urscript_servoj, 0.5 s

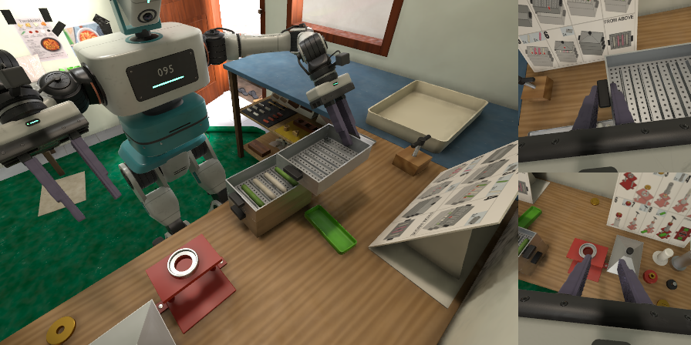R joints 62 72 -22 131 -100 97 42, 450 -316 271, 66 7 -74, 10 -99 0, 52. L joints 89 57 -77 107 -116 73 46, 606 268 179, 65 -5 -76, -9 -100 -1, 23. Torso joints 268. Base. Camera 858 -308 600, -54 49 -68, 69 72 -3
servoj([1.0833, 1.2651, -0.3818, 2.2879, -1.7460, 1.6972, 0.7399]) # right
rq_move(152) # right
servoj([1.5518, 0.9986, -1.3407, 1.8612, -2.0197, 1.2787, 0.7956]) # left
rq_move(210) # left
set_torso([0.268])
set_base([0.000, 0.000, 0.0000])

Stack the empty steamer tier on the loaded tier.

servoj([1.0924, 1.2599, -0.3814, 2.2848, -1.7435, 1.7062, 0.7396]) # right
servoj([1.5967, 0.8918, -1.3689, 2.1263, -2.0682, 1.4354, 1.1180]) # left
rq_move(255) # left
set_torso([0.266])
set_base([0.000, 0.000, -0.0001])
